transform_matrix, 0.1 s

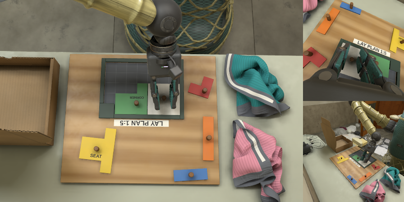R 622 -116 47, 62 4 -78, 7 -100 0, 30. Camera 834 -162 911, -23 1 -97, 2 100 1
matrix: 0.778 0.068 0.625 0.622 0.055 -0.998 0.040 -0.116 0.626 0.003 -0.780 0.047; gripper: 0.030

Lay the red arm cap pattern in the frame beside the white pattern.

matrix: 0.779 0.042 0.626 0.619 0.034 -0.999 0.024 -0.109 0.626 0.003 -0.780 0.064; gripper: 0.032
